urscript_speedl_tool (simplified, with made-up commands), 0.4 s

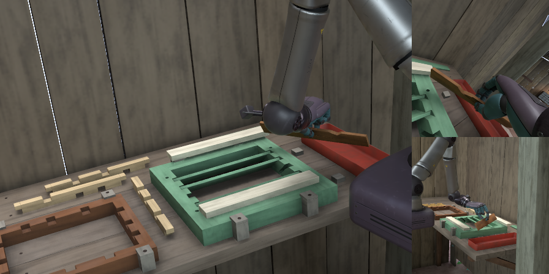R 197 564 1278, 25 86 45, 42 -52 74, 3, tips 15 39 123, 23 57 125, 5 57 125, -10 43 56, -22 42 51. Base. Camera 680, -4 40 92, 99 10 0

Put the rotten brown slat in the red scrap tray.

speedl(in_tool([-0.079, 0.145, 0.130, -0.06, -0.54, 0.83]), a=5)
rq_move(255)
set_thumb([0.000, 0.000, 0.000])
set_index([0.000, 0.000, 0.000])
set_middle([0.000, 0.000, 0.000])
set_ring([0.000, 0.000, 0.000])
set_little([0.000, 0.000, 0.000])
set_base([0.000, 0.000, 0.000])
